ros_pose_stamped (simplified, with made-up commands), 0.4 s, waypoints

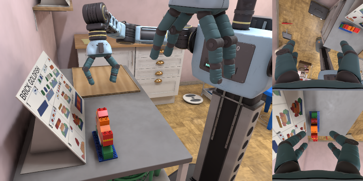R 527 -207 227, 9 29 -95, -95 31 1, 59, tips 19 -38 131, 19 38 131, -19 37 131, -19 -37 131. L 558 163 407, 0 0 -100, 0 -100 0, 112, tips 19 66 131, 19 -66 131, -19 -66 131, -19 66 131. Base. Camera 837 367 511, -56 -69 -45, -79 61 4
right_pose: {position: {x: 0.5274, y: -0.2072, z: 0.2270}, orientation: {x: -0.578, y: 0.802, z: 0.095, w: 0.122}}
right_gripper: {position: 0.0593}
right_thumb: {thumb_x: 0.0185, thumb_y: -0.0377, thumb_z: 0.1311}
right_index: {index_x: 0.0186, index_y: 0.0378, index_z: 0.1309}
right_middle: {middle_x: -0.0186, middle_y: 0.0374, middle_z: 0.1307}
right_ring: {ring_x: -0.0186, ring_y: -0.0373, ring_z: 0.1309}
left_pose: {position: {x: 0.5582, y: 0.1631, z: 0.4066}, orientation: {x: -1.000, y: 0.000, z: 0.001, w: 0.001}}
left_gripper: {position: 0.1117}
left_thumb: {thumb_x: 0.0186, thumb_y: 0.0661, thumb_z: 0.1310}
left_index: {index_x: 0.0186, index_y: -0.0661, index_z: 0.1310}
left_middle: {middle_x: -0.0186, middle_y: -0.0661, middle_z: 0.1310}
left_ring: {ring_x: -0.0186, ring_y: 0.0661, ring_z: 0.1310}
base: {forward: 0.0000, left: 0.0000, turn_left: 0.000}

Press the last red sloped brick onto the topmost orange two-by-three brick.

right_pose: {position: {x: 0.5193, y: -0.2223, z: 0.2209}, orientation: {x: -0.578, y: 0.802, z: 0.096, w: 0.117}}
right_gripper: {position: 0.0595}
right_thumb: {thumb_x: 0.0185, thumb_y: -0.0385, thumb_z: 0.1312}
right_index: {index_x: 0.0186, index_y: 0.0379, index_z: 0.1309}
right_middle: {middle_x: -0.0186, middle_y: 0.0376, middle_z: 0.1306}
right_ring: {ring_x: -0.0186, ring_y: -0.0375, ring_z: 0.1308}
left_pose: {position: {x: 0.5592, y: 0.1639, z: 0.4058}, orientation: {x: -1.000, y: 0.000, z: 0.001, w: 0.000}}
